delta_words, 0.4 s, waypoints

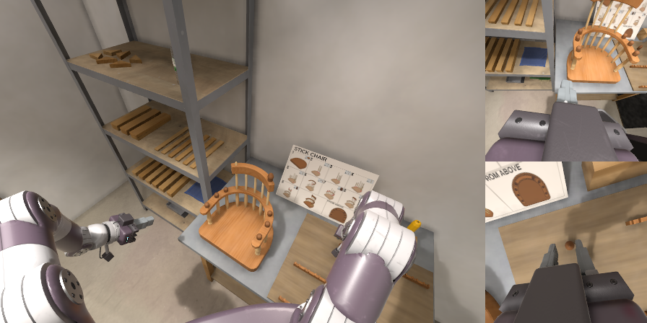R 447 902 458, 25 91 34, 80 0 -60, 37. L -339 700 424, 52 57 63, 75 3 -66, 0. Base. Camera 1773, 0 69 73, 100 0 0

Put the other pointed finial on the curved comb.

R right 6 down 62 cw 1 L right 0 tipaway 0 B500500500
